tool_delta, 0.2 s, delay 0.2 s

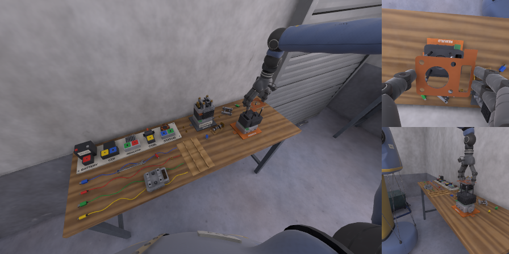R 401 562 714, 0 100 -1, -91 -1 -42, 110, tips 0 -68 177, 15 64 178, -15 64 178. Base. Head -4 47. Camera 805, 0 74 67, 100 0 0

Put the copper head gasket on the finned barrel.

R506501512500500500485t500507500i500495500m500494500 B500500500 E501500
